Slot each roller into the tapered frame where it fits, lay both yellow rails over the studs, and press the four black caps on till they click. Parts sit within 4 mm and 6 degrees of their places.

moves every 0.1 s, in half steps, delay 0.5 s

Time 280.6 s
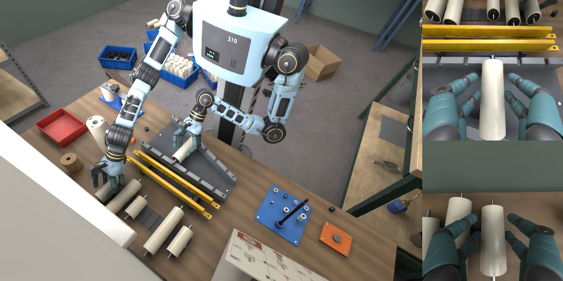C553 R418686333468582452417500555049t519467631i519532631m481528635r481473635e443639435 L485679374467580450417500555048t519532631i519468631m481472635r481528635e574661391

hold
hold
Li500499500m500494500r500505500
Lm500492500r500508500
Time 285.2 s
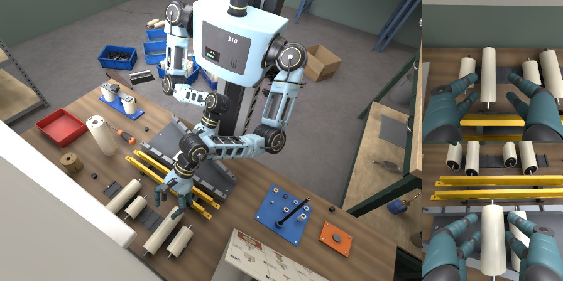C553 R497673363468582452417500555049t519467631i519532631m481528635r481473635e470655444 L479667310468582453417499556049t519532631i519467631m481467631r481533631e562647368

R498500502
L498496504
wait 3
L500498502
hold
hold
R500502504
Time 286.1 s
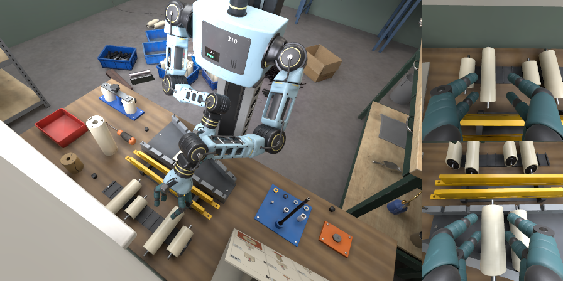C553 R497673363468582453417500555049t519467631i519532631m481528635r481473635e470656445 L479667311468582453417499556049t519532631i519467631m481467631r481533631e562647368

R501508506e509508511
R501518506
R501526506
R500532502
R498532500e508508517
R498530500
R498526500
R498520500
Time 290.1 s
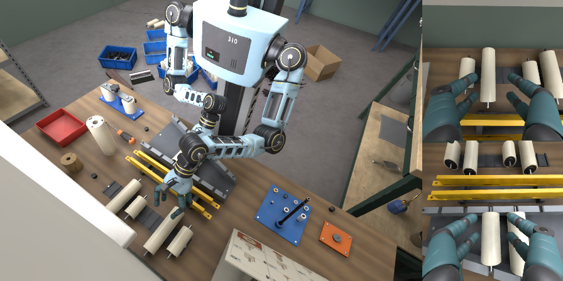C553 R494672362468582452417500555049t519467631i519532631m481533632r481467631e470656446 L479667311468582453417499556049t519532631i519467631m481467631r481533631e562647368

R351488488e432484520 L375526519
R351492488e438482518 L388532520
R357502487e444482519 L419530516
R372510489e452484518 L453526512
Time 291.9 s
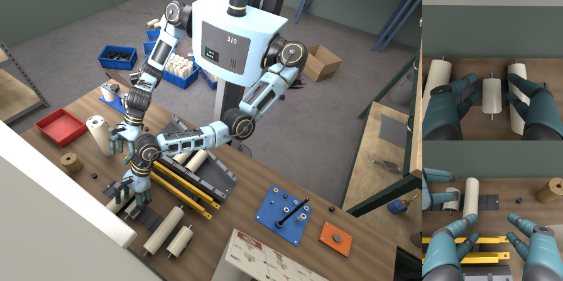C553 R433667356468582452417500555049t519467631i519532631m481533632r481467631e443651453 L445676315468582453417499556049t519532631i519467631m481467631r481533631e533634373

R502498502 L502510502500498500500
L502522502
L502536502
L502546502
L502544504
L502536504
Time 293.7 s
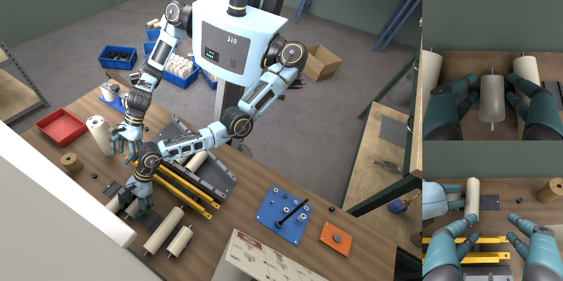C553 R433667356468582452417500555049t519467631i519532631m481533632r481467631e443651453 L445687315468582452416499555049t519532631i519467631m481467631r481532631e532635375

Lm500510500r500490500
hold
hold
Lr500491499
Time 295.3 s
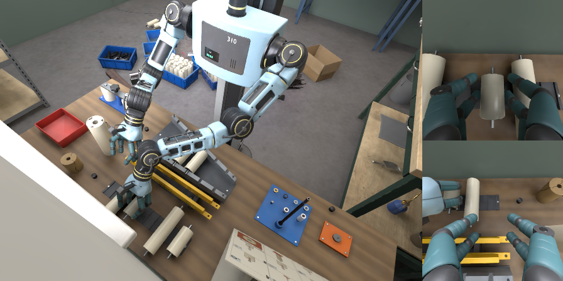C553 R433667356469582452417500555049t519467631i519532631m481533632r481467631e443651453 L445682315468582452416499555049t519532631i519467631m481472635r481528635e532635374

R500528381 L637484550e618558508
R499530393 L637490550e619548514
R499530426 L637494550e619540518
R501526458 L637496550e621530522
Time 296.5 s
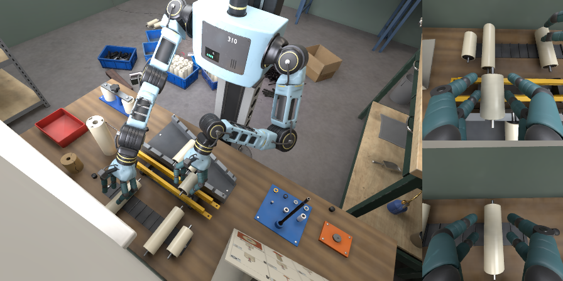C553 R432676324468582452417500555049t519467631i519532631m481533632r481467631e453635427 L494667332467582452417499555049t519532631i519467631m481472635r481528636e580654377

R498500502 L524518511
L509510505500500498500
L502502504500500498500
hold
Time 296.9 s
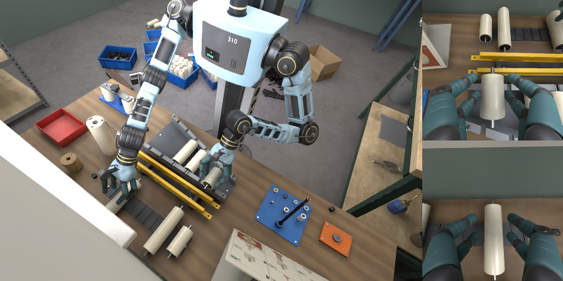C553 R432676323468582452417500555049t519467631i519532631m481533632r481467631e453635427 L515670339467582452416499555049t519532631i519467631m481472635r481528636e602652384

hold
hold
hold
hold
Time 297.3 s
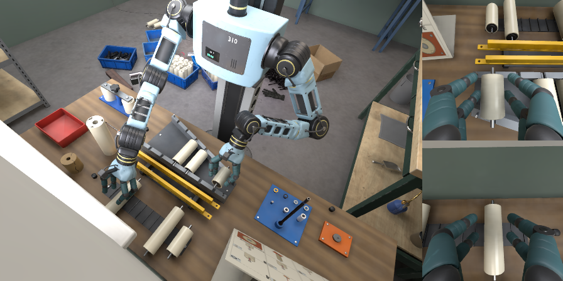C553 R432676323468582452417500555049t519467631i519532631m481533632r481467631e453635427 L521673341468582452417499555049t519532631i519467631m481472635r481528636e609650388

R498498502 L498500502
R497498504
hold
L498498504
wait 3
R500510502 L500502504
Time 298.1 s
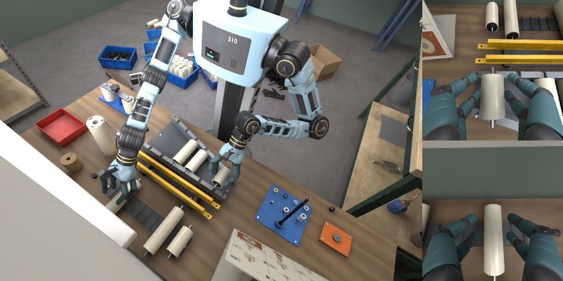C553 R432676323468582452417500555049t519467631i519532631m481533632r481467631e453635427 L521673341468582452416500555049t519532631i519467631m481472635r481528636e609650388

R500522502500498500500 L501508506498500500500
R500538502 L501520506
R500546502 L501528506
R500546504 L500532502
R500540504 L498532500
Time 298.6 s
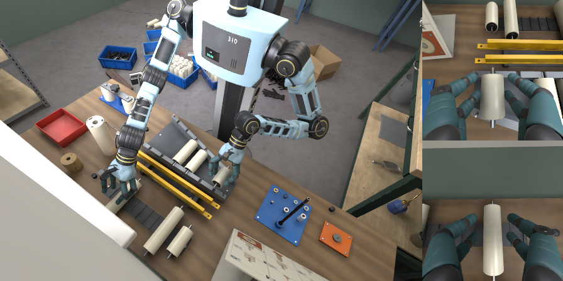C553 R432676324468582452417500555049t519467631i519532631m481533632r481467631e452635427 L521673342468582452417500555049t519532631i519467631m481472635r481528636e609650388

R500526504 L498530500
L498526500e502498502
L498520500
L500516500
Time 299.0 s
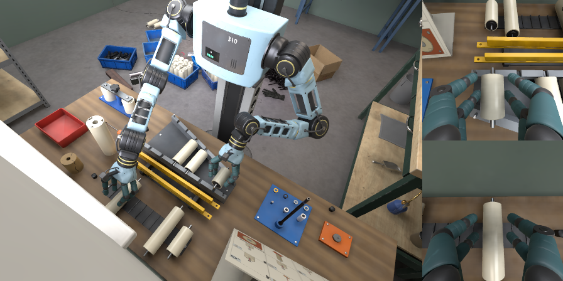C553 R432681323469582452416500555049t519467631i519532631m481533632r481467631e453636427 L521676342468582452417500555049t519532631i519467631m481472635r481528636e610650390

L500510502
hold
hold
hold
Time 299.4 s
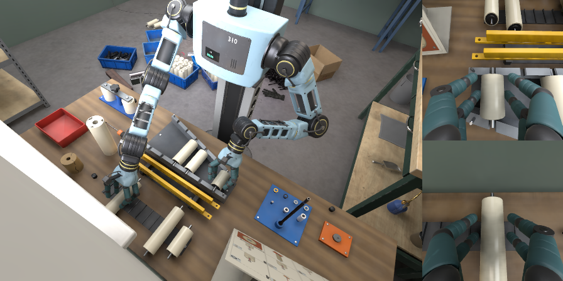C553 R432686324469582452416500555049t519467631i519532631m481533632r481467631e454636427 L521681342468582452416500555049t519532631i519467631m481472635r481528636e610650391

Lm500494500r500506500
Lm500492500r500508500
Lm500490500r500510500
Lm500496499r500504499
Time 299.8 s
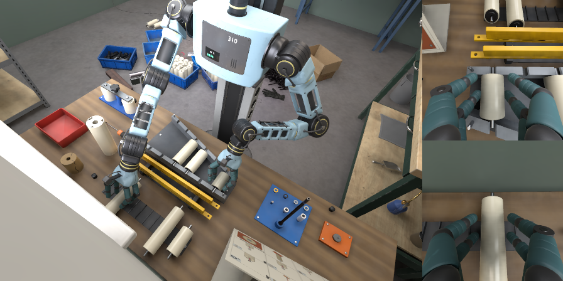C553 R432687324469582452416500555049t519467631i519532631m481533632r481467631e454636427 L521683341468582452416500555049t519532631i519467631m481472635r481528636e610650391

Lm500500498r500501498
Lm500500498r500501498
Lm500501498r500500498
Lm500501498r500499498
Lm500502498r500498498
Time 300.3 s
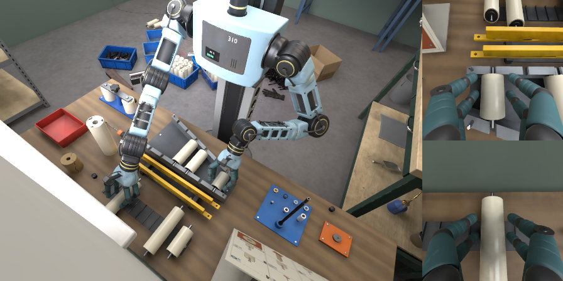C553 R432687324469582452416500555049t519467631i519532631m481533632r481467631e454636427 L521683342468582452416500555049t519532631i519467631m481466635r481534636e610650391

Lr500497498
Lm500501499
Lr500499499
hold
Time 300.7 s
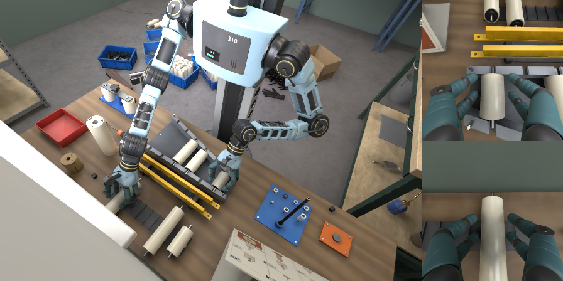C553 R432687324469582452416500555049t519467631i519532631m481533632r481467631e454636427 L521683342468582452417500555049t519532631i519467631m481466632r481535633e610650391

hold
Rm500488500r500511500
Rm500491502r500508502
Rm500491502r500508502
Rm500492501r500507502
Rm500489500r500509501
Rm500488499r500511500
Rm500489499
hold
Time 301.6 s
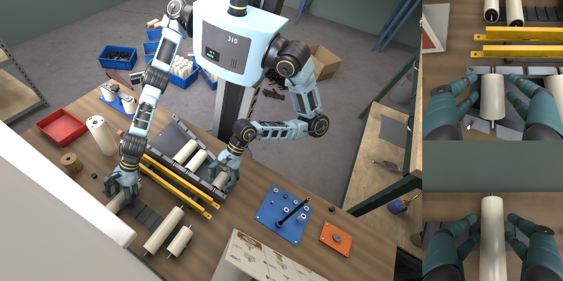C553 R432686324469582452416500555049t519467631i519532631m481528633r481471633e454636427 L521683342468582452417500555049t519532631i519467631m481467631r481533631e610650391

hold
R498494502 L498492502
R498484502 L498480502
R498464502 L498460502
R500444504 L498442498
R510426515 L490430483
R520420530 L475428463e453506447
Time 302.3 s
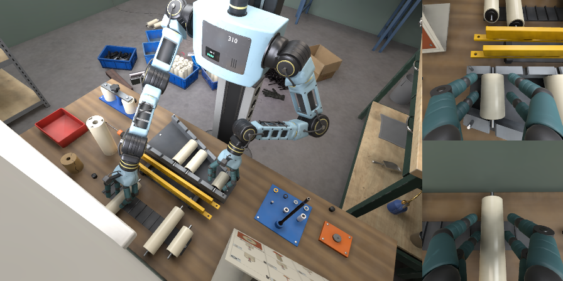C553 R432686324469582452416500554049t519467631i519532631m481527635r481472635e454636427 L521683342468582452417500555049t519532631i519467631m481467631r481533631e610650391

R537428560e479536543 L453444431502500500500e427508432
R557444588e481554563 L436462403e408506424
R572464610e487564576 L426480386502500498500e396500426
R579476621e498564581 L421490381502500498500e393492430
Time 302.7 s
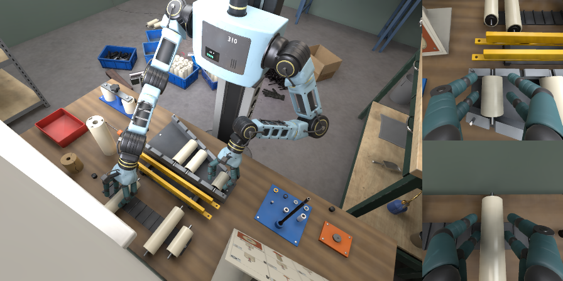C553 R432682323469582452416500555049t519467631i519532631m481527635r481472635e454636427 L521678341468582452417500555049t519532631i519467631m481467631r481533631e610650390

R583486625e504560582 L419498377502500498500e391484434
R584490627e508552580 L419504377502500500500e392476438
R584496627e512548579 L419510377502500500500
R584498627e513542577 L421514377502500500500
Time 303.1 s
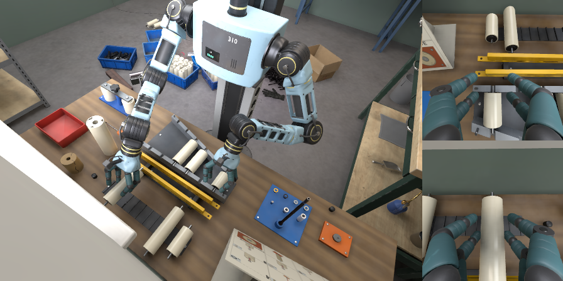C553 R437671331469582451416500554049t519467631i519532631m481527635r481472635e451641433 L515669332469582453416500555049t519532631i519467631m481467631r481533631e600651381

R584502627e517536576 L426524384
R583506625e517532576 L433530395500500500500
R581514621e517528576 L451534425
R574522610502502498500e515522573 L470530455
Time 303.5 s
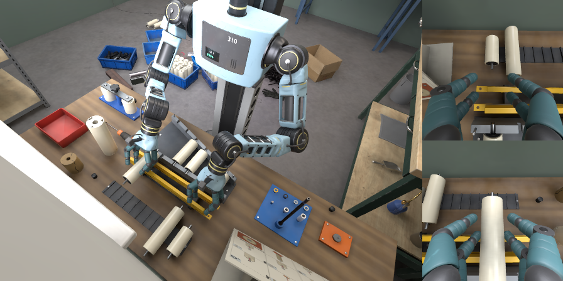C553 R449668349469581451416501554049t519467631i519532631m481527635r481472635e451651446 L502669312470584454416500555049t519532631i519467631m481467631r481533631e583649370

R554526582 L487520479498500500500
R534526552
R517518526 L500506500
hold
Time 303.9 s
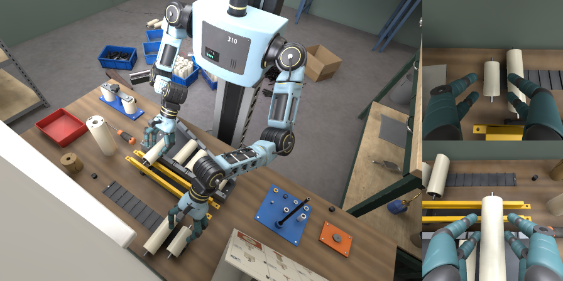C553 R462668369469581451416500554049t519467631i519532631m481527635r481472635e453658459 L490672293471585456416499555049t519532631i519467631m481467631r481533631e566642362

hold
hold
hold
hold
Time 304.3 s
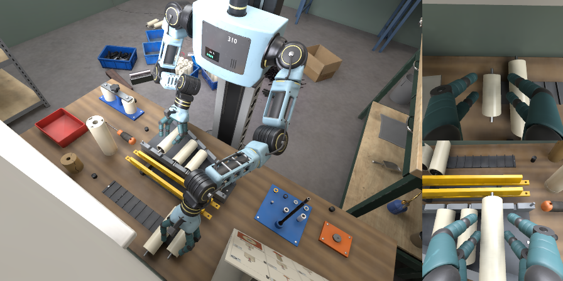C553 R472671383469582451416501555049t519467631i519532631m481527635r481472635e455661469 L486676287471585456416500555049t519532631i519467631m481467631r481533631e560639361

hold
R502504504 L502510502
R502512504498500502500 L502522502
R503522506 L502536502
R500530504 L502546502
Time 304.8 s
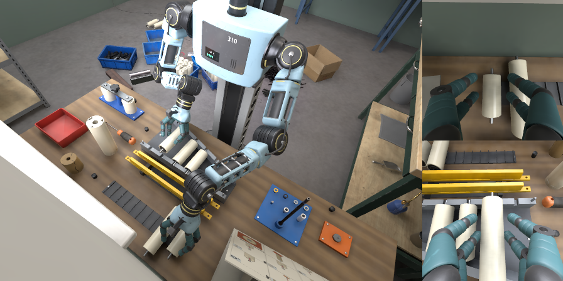C553 R473673384469582452416501555049t519467631i519532631m481527635r481472635e455661470 L486677287471585456416500555049t519532631i519467631m481467631r481533631e560639361

R500534502 L502544502
R498532500 L502538502
R498528498
R498526500 L500512502
R500520500
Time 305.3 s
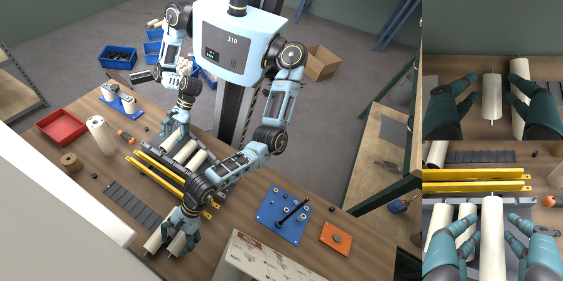C553 R473674385469582451416501555049t519467631i519532631m481527635r481472635e455661471 L486680287471585456416500555049t519532631i519467631m481467631r481533631e560640362

R500516502
R500510502
hold
hold
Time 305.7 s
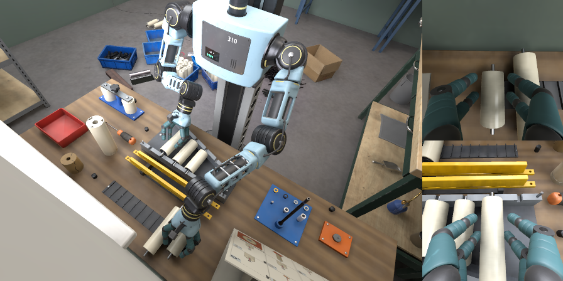C553 R473680384468581451417500555049t519467631i519532631m481527635r481472635e455661474 L487686287471585456416500555049t519532631i519467631m481467631r481533631e560641363

hold
Rm500505500r500494500
Rm500508500r500492500
Rm500510500r500490500
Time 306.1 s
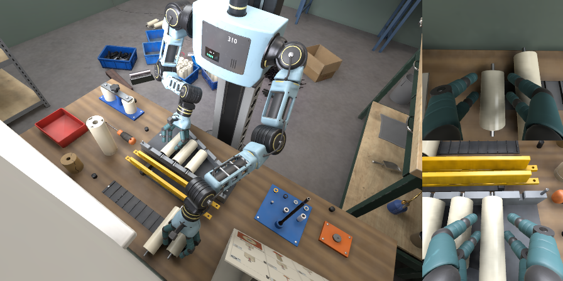C553 R473683384468581451416500555049t519467631i519532631m481527635r481472635e455661475 L487687287471585456416500555049t519532631i519467631m481467631r481533631e560641363

Rm500505499r500496499
Rm500499499r500499498
Rm500496499r500499498
Rr500501498
Rr500503499
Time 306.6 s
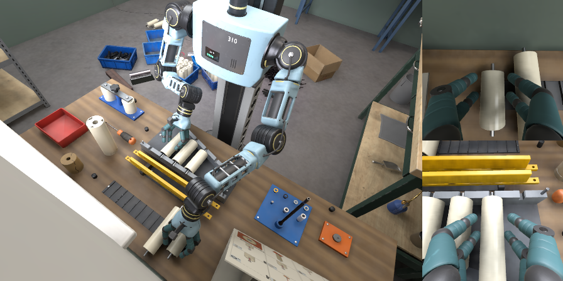C553 R473683384468581451416500555049t519467631i519532631m481530635r481468636e455661475 L487687287471585456416500555049t519532631i519467631m481467631r481533631e560641363

Rr500505500
Rm500500499r500502500
Rm500500498r500500499
Rm500501498r500498499
